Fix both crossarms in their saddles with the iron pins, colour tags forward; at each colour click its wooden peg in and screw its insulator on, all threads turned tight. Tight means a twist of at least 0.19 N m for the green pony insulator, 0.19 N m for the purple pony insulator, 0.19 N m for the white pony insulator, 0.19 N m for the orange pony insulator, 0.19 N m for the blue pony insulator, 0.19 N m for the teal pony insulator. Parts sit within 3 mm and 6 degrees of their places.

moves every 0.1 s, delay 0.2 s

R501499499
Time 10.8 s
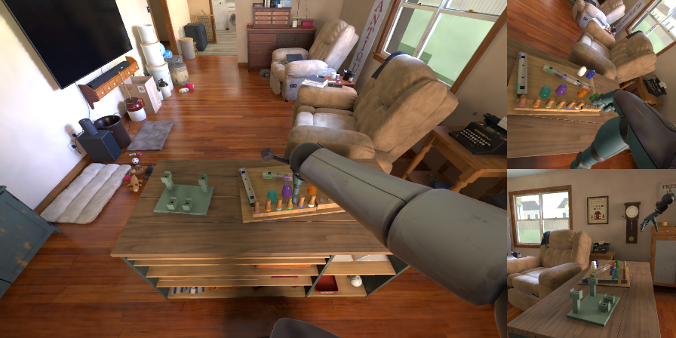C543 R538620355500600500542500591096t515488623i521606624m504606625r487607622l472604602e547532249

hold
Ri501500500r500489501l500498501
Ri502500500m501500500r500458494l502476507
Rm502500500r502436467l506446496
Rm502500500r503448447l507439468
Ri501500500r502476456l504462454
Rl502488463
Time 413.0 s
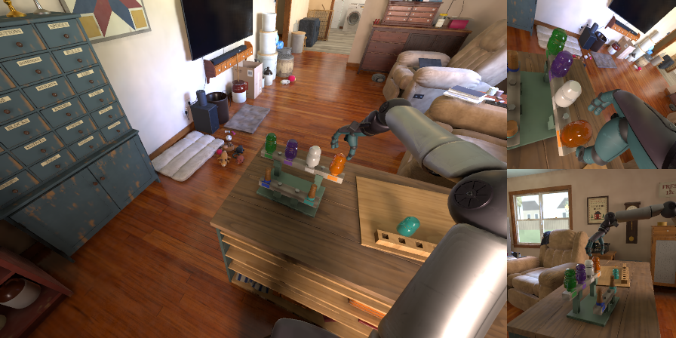C543 R586616397501600498468503595065t514507624i524587625m507587625r490540566l478539560e582554287

R500497499
R500499499
hold
hold
hold
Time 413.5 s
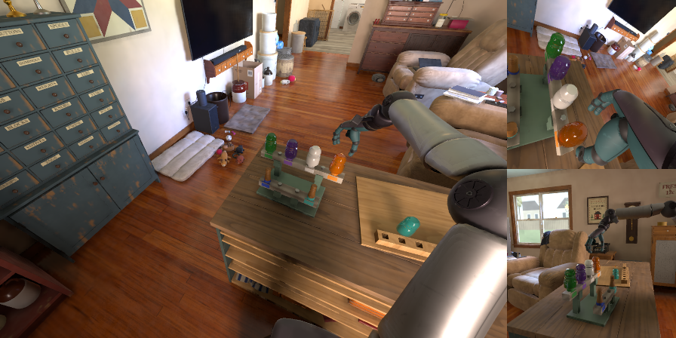C543 R586613397501600498468503595065t514507624i524587625m507587625r490540566l478539560e581553287

hold
R501500498
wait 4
B500497500
B502490500
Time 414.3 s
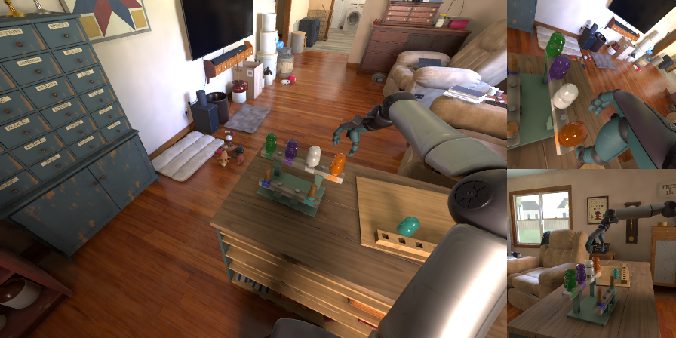C543 R586613397501600498468503595065t514507624i524587625m507587625r490540566l478539560e581553287

B504480501
B505470501
B506461500
B507453500
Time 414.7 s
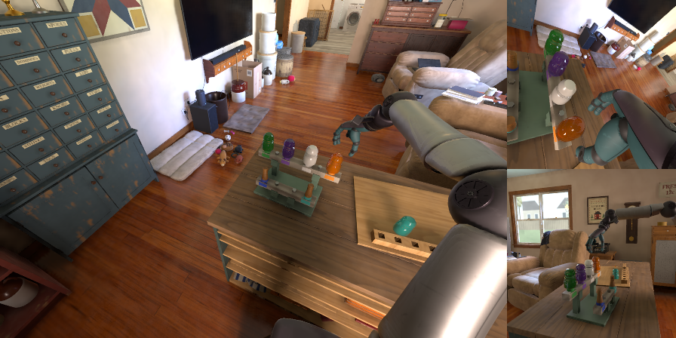C543 R587613397501600498468503595065t514507624i524587625m507587625r490540566l478539560e581553287

B509446500
B510440501
B511436501
B511433501
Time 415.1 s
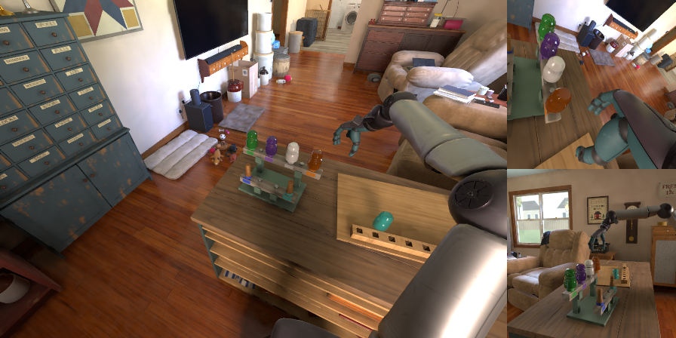C543 R587613397501600498468503595065t514507624i524587625m507587625r490540566l478539560e579553287

B511431500
B511430500
B512431500
B511433501
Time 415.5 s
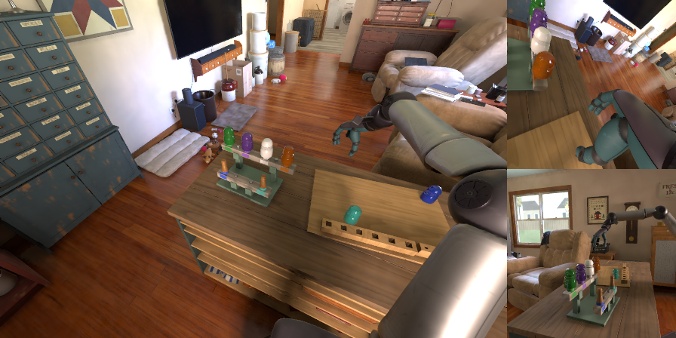C543 R586613397501600498468503595065t514507624i524587625m507587625r490540566l478539560e578553288

B511436501
B510441501
B509447500
B507455500
